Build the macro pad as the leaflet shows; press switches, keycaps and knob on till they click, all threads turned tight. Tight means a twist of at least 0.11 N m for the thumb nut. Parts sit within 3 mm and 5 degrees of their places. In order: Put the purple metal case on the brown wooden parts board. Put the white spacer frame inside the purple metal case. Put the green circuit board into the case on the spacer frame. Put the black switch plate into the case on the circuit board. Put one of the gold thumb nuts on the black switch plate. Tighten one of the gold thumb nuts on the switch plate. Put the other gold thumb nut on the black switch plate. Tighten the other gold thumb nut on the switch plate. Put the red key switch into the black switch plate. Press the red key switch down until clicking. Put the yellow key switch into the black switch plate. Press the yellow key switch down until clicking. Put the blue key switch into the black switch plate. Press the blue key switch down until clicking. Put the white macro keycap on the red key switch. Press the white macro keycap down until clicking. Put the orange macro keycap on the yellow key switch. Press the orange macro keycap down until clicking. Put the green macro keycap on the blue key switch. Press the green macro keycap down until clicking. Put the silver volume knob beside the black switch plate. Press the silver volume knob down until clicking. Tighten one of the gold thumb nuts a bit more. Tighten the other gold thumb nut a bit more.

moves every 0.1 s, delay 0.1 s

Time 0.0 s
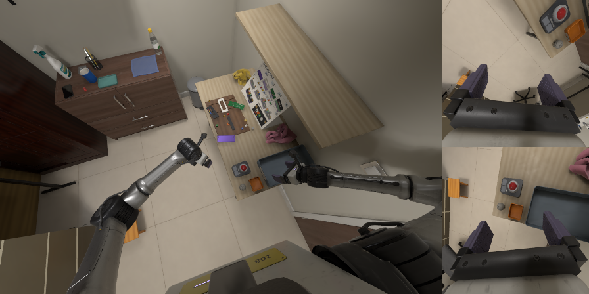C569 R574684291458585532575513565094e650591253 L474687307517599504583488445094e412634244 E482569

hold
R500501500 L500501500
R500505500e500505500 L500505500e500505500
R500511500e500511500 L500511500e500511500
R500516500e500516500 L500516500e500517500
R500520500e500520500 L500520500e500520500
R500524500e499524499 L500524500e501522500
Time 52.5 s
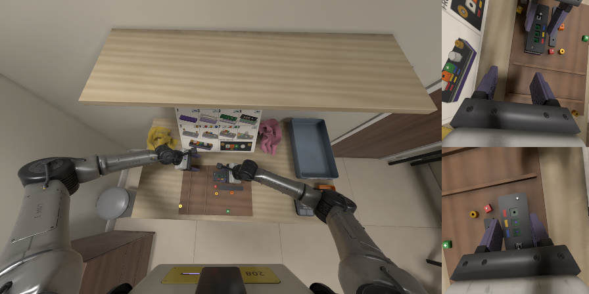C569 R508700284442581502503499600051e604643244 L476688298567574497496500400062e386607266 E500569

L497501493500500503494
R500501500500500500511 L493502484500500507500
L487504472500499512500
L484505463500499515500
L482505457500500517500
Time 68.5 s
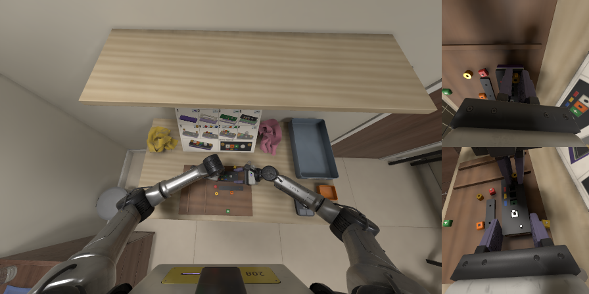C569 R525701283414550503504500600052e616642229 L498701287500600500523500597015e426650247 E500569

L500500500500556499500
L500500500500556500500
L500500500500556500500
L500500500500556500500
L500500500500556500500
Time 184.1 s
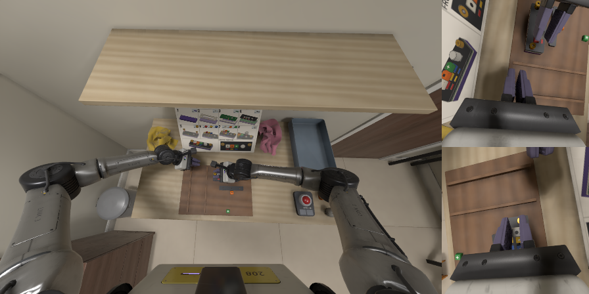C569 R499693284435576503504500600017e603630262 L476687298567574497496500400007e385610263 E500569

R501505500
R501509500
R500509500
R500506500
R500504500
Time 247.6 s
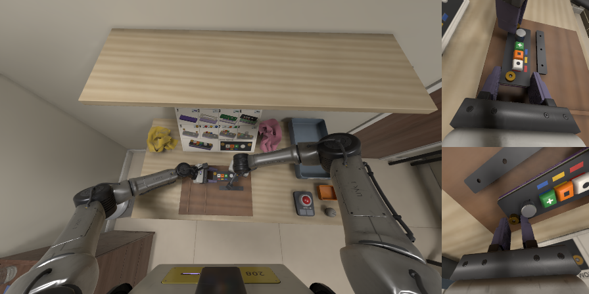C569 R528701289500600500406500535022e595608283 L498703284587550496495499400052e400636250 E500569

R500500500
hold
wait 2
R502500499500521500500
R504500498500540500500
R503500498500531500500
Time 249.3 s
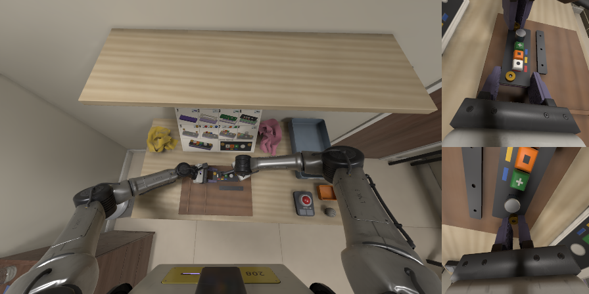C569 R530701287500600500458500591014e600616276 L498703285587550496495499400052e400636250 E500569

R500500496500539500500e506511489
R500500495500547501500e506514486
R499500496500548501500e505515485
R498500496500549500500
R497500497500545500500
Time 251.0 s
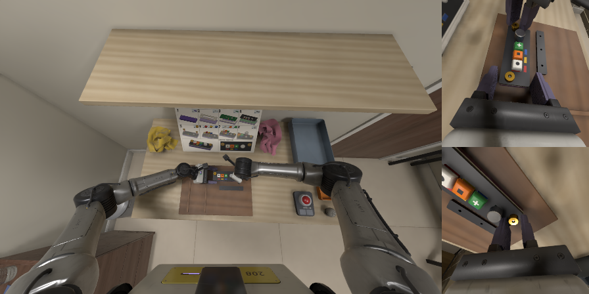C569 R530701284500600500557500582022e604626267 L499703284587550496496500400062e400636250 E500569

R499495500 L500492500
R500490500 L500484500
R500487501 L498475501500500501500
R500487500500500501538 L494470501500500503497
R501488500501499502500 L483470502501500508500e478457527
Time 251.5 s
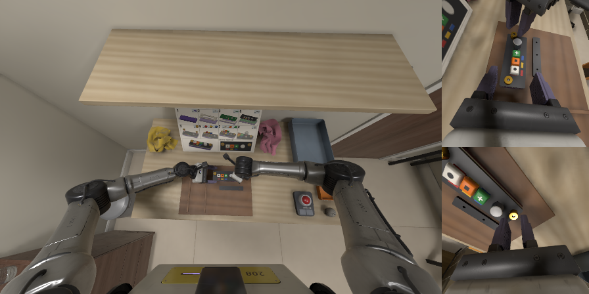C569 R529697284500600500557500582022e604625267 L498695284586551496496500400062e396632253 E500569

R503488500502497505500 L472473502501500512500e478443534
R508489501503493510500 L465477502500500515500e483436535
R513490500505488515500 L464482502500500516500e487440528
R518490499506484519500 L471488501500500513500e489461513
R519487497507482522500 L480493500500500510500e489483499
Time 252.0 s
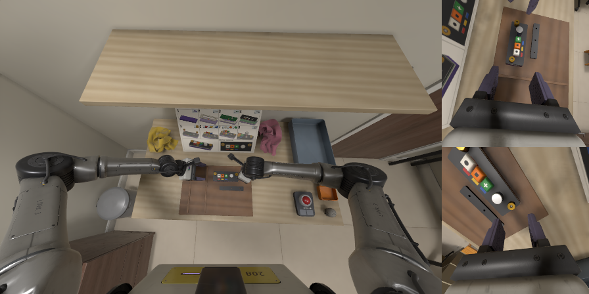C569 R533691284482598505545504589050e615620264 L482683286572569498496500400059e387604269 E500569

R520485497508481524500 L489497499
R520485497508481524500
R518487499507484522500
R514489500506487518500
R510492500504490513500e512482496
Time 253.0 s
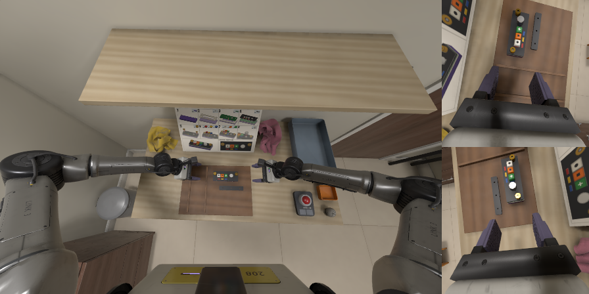C569 R546682283433574503504500600060e638603249 L478681286567574498496500400059e384599268 E500569

hold
hold
hold
hold
hold
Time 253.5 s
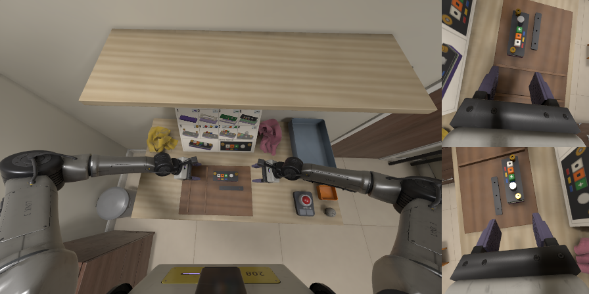C569 R546682283433575503504500600060e638603249 L478681286567574498496500400059e384599268 E500569

hold
hold
hold
hold
hold
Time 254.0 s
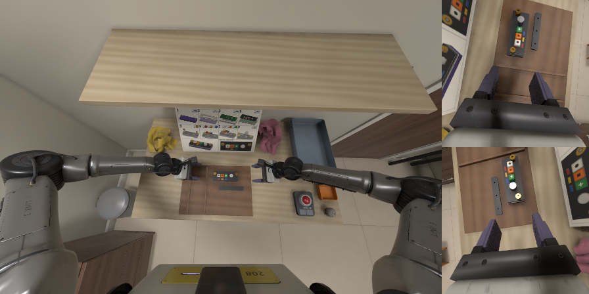C569 R546682283433575503504500600060e638603249 L478681286567574498496500400059e384599268 E500569

done
